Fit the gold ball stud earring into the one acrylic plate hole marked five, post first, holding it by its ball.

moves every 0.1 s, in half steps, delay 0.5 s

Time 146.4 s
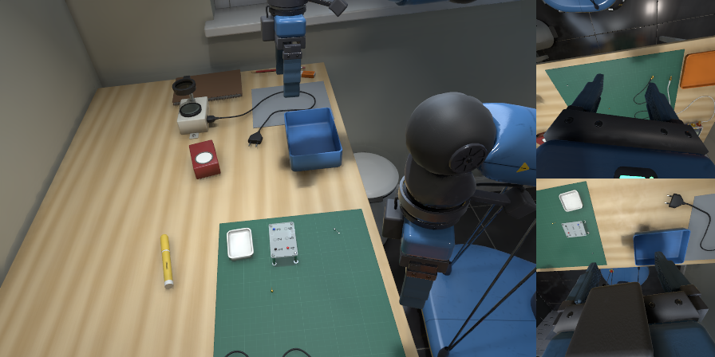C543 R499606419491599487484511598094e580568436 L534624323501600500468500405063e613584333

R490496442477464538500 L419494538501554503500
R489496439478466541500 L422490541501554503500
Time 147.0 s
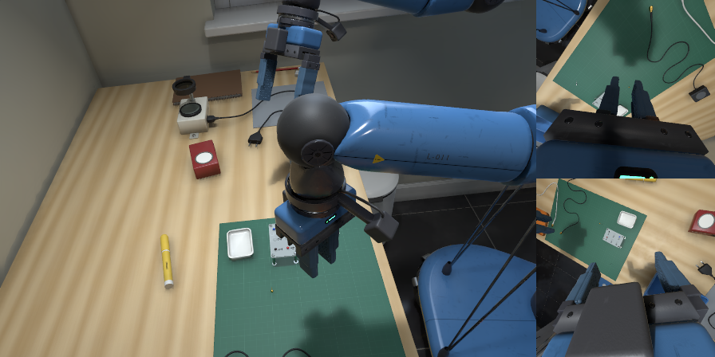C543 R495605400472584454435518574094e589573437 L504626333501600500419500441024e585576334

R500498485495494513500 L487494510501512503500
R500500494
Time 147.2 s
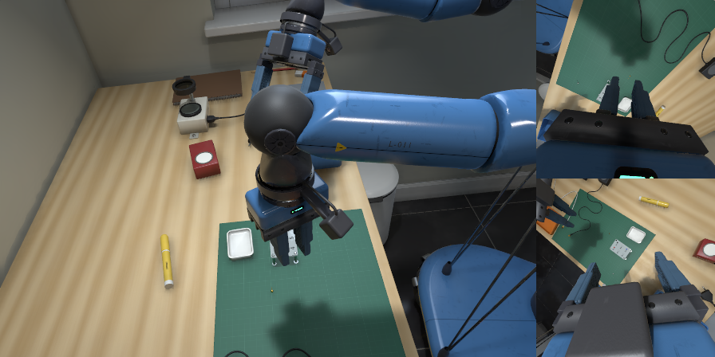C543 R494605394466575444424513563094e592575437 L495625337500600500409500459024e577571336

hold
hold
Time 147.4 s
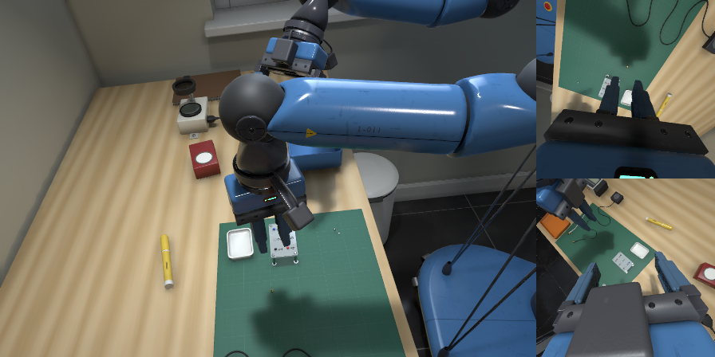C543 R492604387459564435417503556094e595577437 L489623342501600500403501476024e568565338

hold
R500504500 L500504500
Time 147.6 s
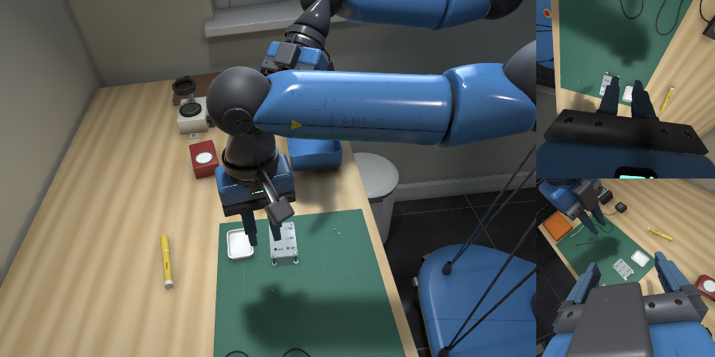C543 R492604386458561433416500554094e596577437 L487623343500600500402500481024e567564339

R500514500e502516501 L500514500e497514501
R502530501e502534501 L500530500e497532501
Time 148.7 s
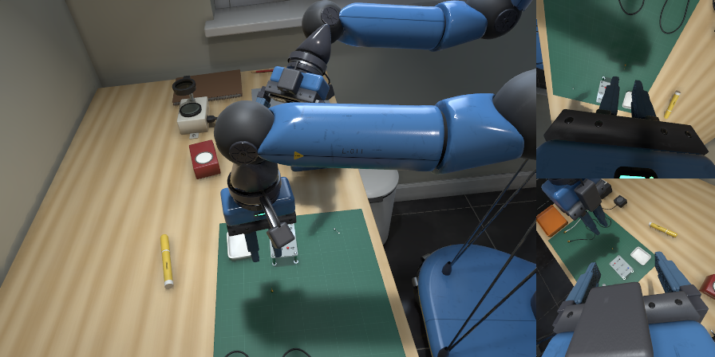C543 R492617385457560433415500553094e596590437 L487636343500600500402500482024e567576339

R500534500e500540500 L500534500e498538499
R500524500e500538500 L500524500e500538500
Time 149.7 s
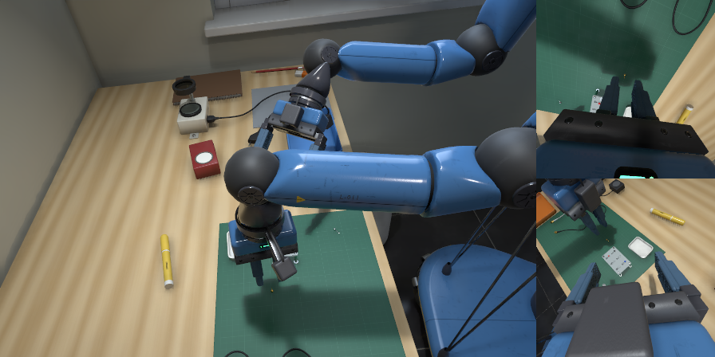C543 R492632385457560433416500554094e596605437 L487651343499600500402499482024e567592339

L500548494
L502536496
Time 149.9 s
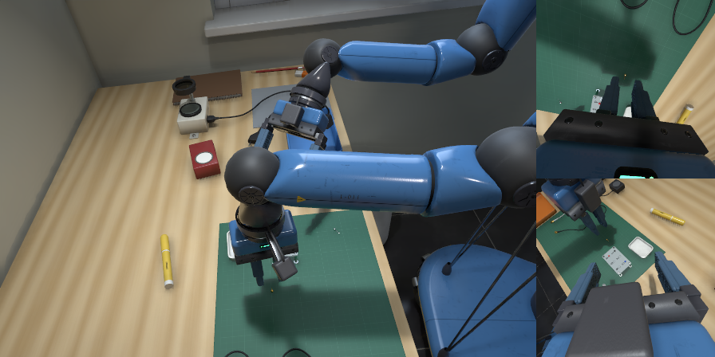C543 R492632385457560433416500554094e596605437 L487651343499600500402499482024e567592339

L501522498
L500514500
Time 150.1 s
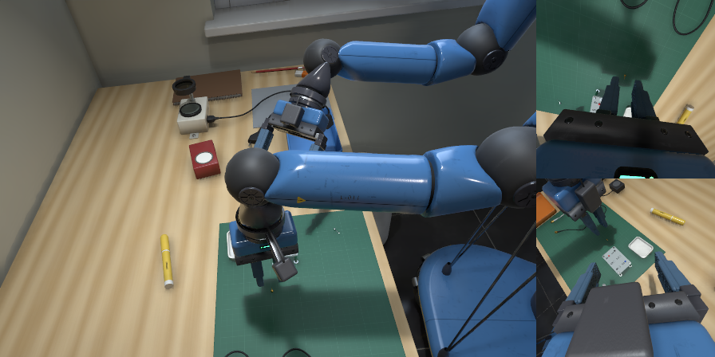C543 R492632385457560433416500554094e596605437 L487652343500600500402500482024e567592338

L500512500
hold
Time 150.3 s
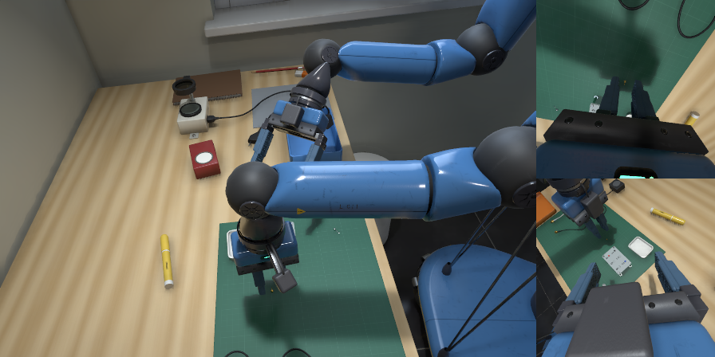C543 R492632385457560433416500553094e596605437 L487657342501600500401501483024e566591338

L500502500
hold
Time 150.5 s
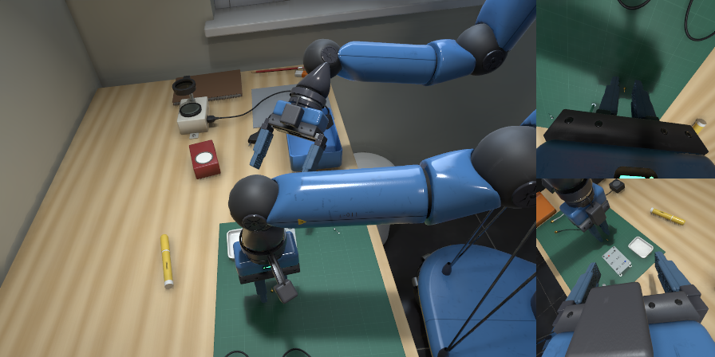C543 R492632385457560433416500553094e596605437 L487662342501600500401501483024e566591338

hold
hold
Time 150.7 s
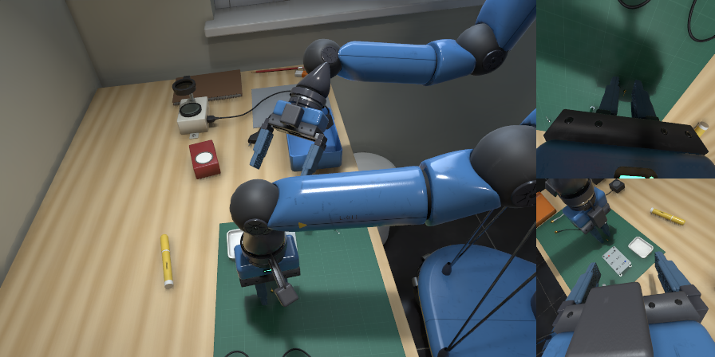C543 R492632385457560433416500553094e596605437 L487664342501600500401501483024e565591338

L502500501500502500483
hold
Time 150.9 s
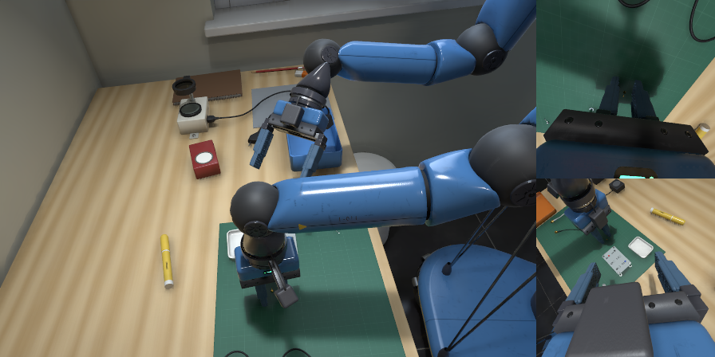C543 R492632385457560433416500553094e596605437 L487665342500600500401500483024e565591338

hold
hold
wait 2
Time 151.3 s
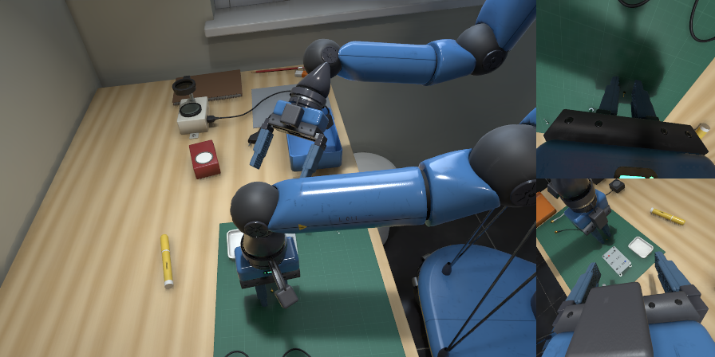C543 R492632385457560433415500553094e596605437 L487665342500600500401500483024e565591338

hold
hold
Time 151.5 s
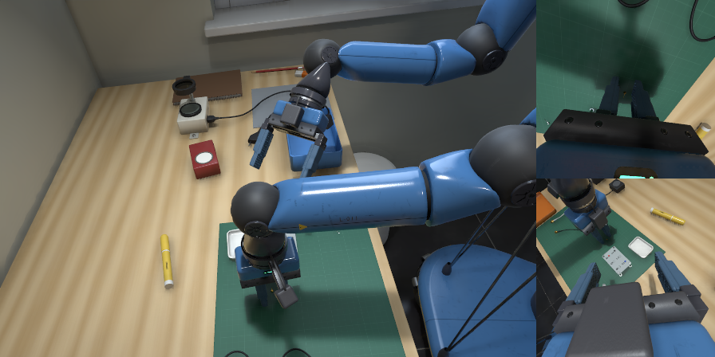C543 R492632385457560433415500553094e596605437 L487665342500600500401500484024e565591338

L500494500499500508495
L500488500499500519500
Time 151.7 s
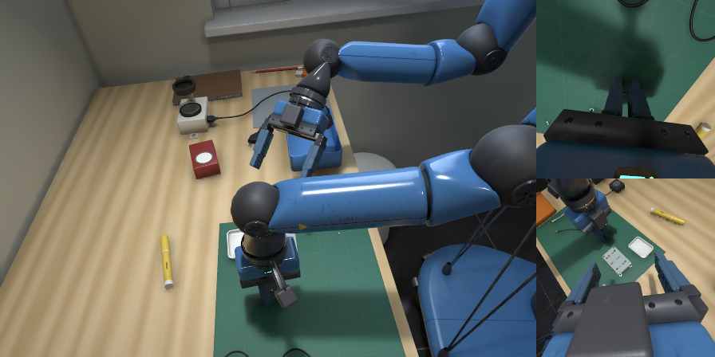C543 R492632385457560433415500553094e596605437 L487665342500600500401500484007e565591338

L501480503497504529500
L500470504493508538500
L501466507485512546500
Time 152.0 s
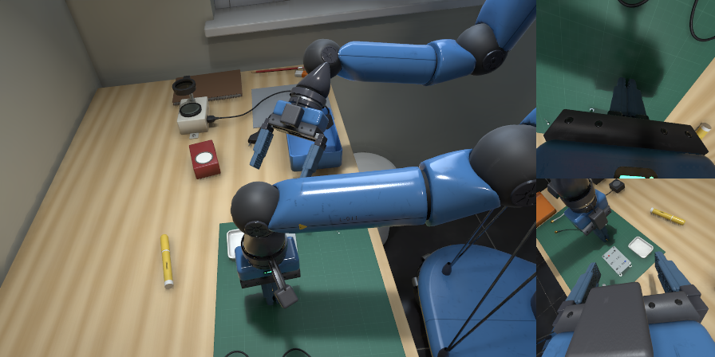C543 R492632385457560433415500553094e596605437 L487665342500600500401500484005e565591338

L502466512480516548500
L501470513474518546500
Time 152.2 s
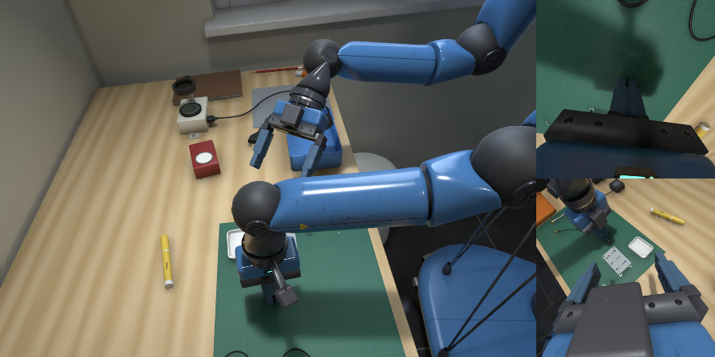C543 R492632385457560433416500553094e596605437 L487664342498600500401498484005e567592338

L501474513471522542500
L500476515470524541500
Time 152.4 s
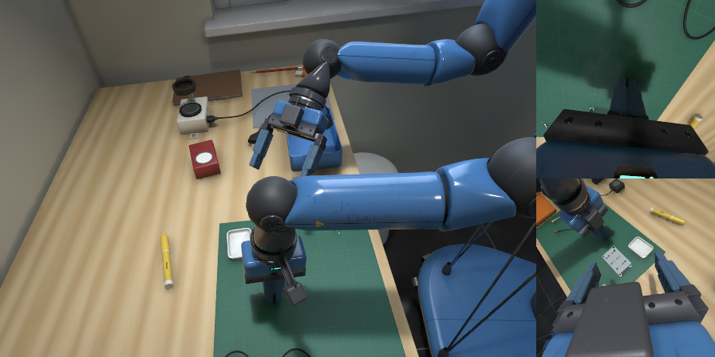C543 R492632385457560433415500553094e596605437 L487662342488599499402488485004e574598338

L501478518468526539500
L503480519466528535500
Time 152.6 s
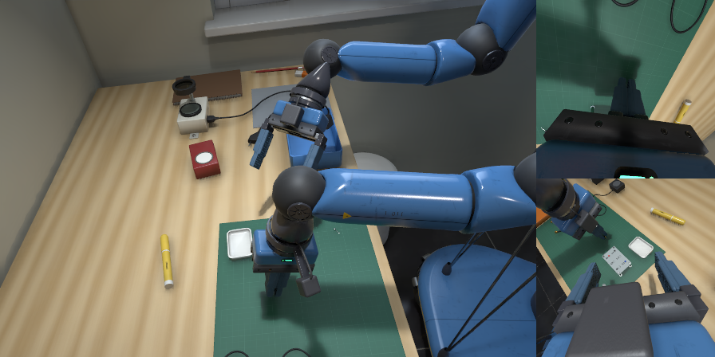C543 R492632385457560433415500553094e596605437 L487659343471596495405471491003e584603339

L503482519466530534500
L502484520465530533500
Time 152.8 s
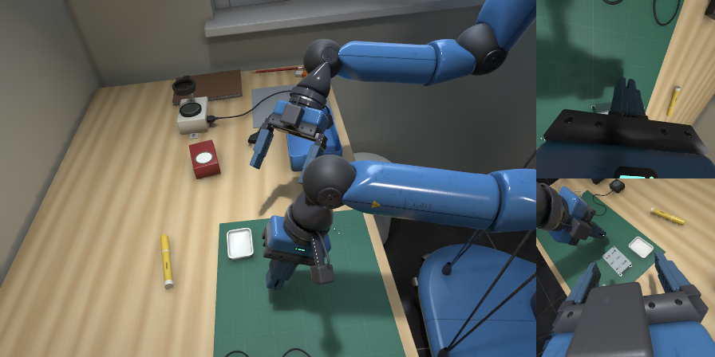C543 R492632385457560433415500553094e596605437 L488655344455588489411454500003e593608340

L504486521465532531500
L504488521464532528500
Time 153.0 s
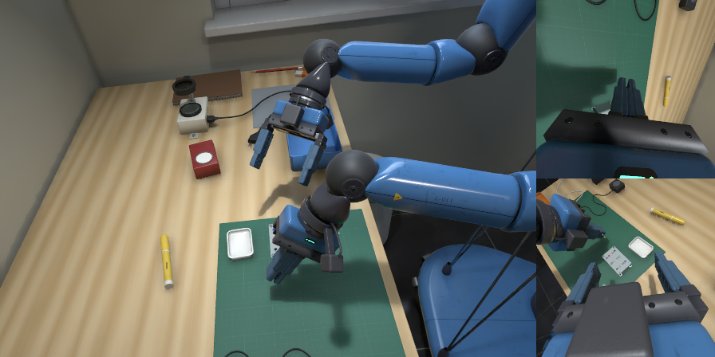C543 R492632385457560433415500553094e596605437 L488653345441579484420442514003e601610340

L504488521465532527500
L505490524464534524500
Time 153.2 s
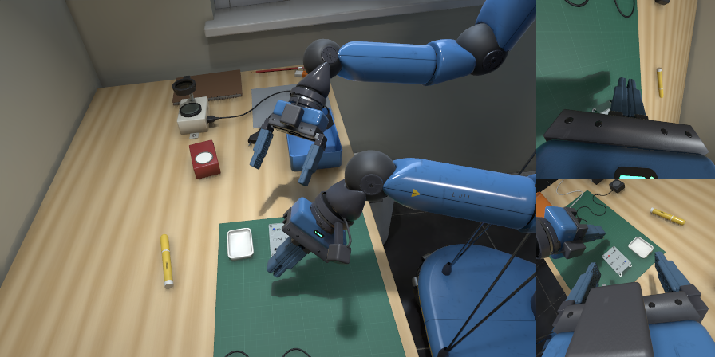C543 R492632385457560433415500553094e596605437 L488650347429568482430435530003e607612340

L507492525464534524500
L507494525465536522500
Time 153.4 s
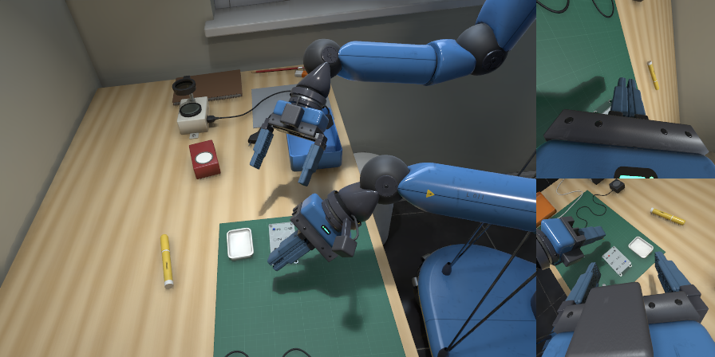C543 R492632385457560433415500553094e596605437 L488649350419556482443432546003e613613339

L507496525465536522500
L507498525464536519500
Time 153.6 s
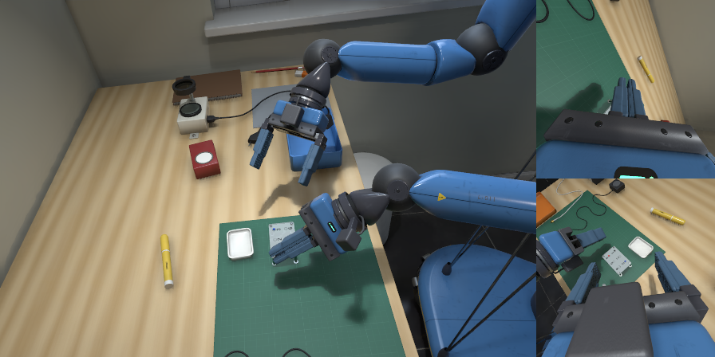C543 R492632385457560433415500553094e596605437 L489647352412545486457434562003e617613338

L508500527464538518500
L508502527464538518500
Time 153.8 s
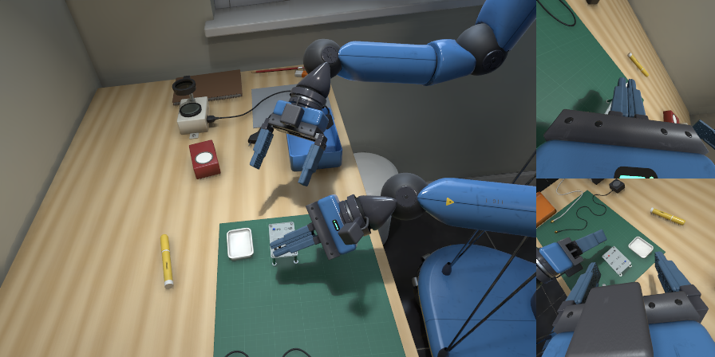C543 R492632385457560433415500553094e596605437 L489646355407535492471440575003e620613337

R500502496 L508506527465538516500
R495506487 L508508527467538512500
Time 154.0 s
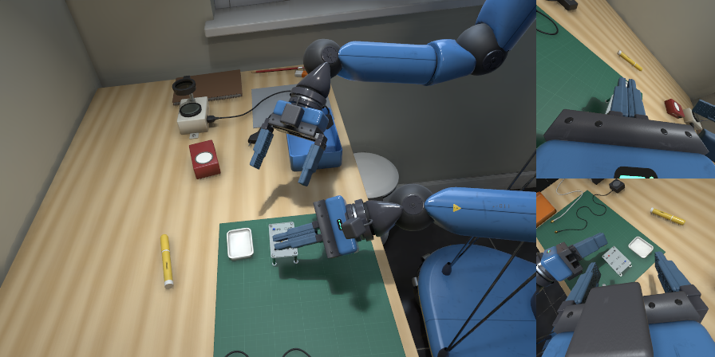C543 R492632385457560433415500553094e596605437 L490645357404526501487450585003e622614336

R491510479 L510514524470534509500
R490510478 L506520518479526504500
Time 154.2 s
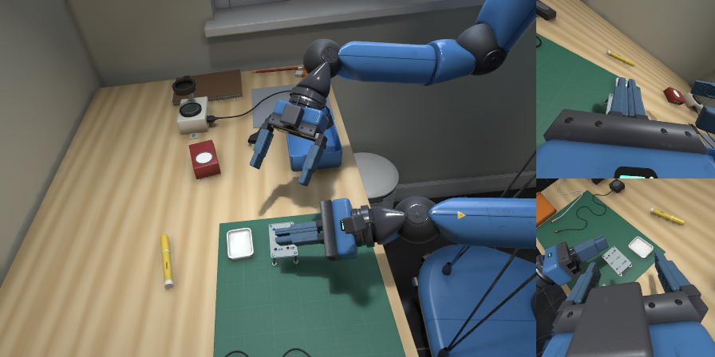C543 R492632385457560433415500553094e596605437 L491645360403520511503462592003e623614336

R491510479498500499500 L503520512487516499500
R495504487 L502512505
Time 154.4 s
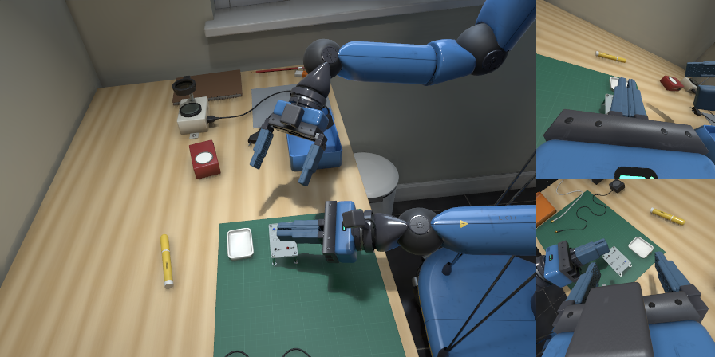C543 R492632385457560433415500553094e596605437 L492646363404515523519476595003e623614336

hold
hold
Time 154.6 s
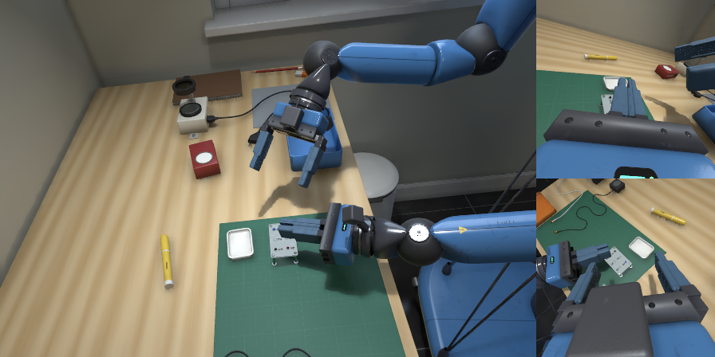C543 R491633383457560433415500553094e595605436 L493647367408515537536492593003e622614336

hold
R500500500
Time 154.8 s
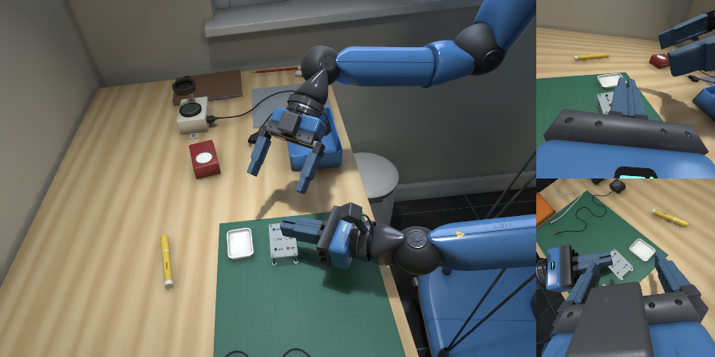C543 R491634381457560433415500553094e594604435 L493649368411516543543498590003e621614336

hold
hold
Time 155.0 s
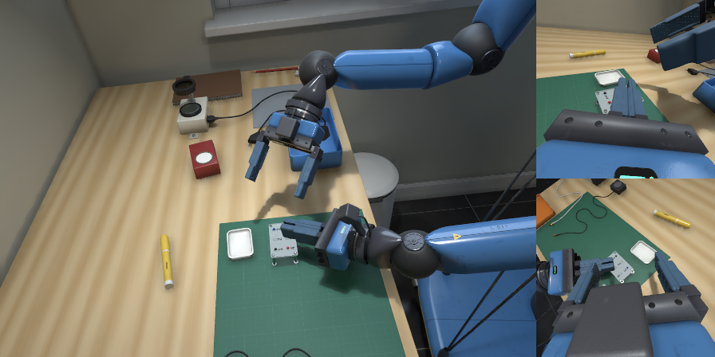C543 R490635380457560432415501553094e593604435 L493650369412518545545500589003e620613336

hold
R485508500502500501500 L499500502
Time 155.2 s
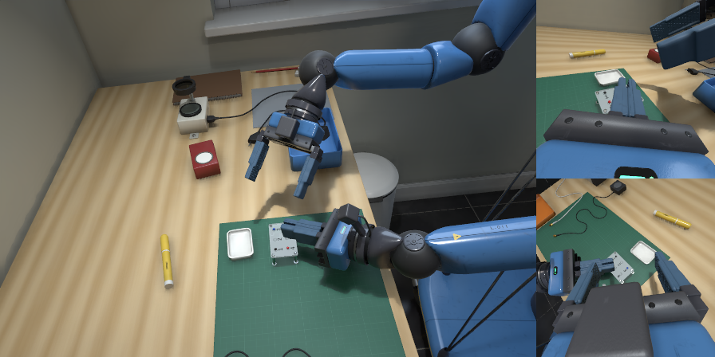C543 R490635380457560432415500553094e593604435 L494650369412518545545500589003e620613336

R468516499503498499500 L498500504
R449524498503496497500 L497500503
R436530497505496498500 L495502502
R434530496505496498500 L497504503
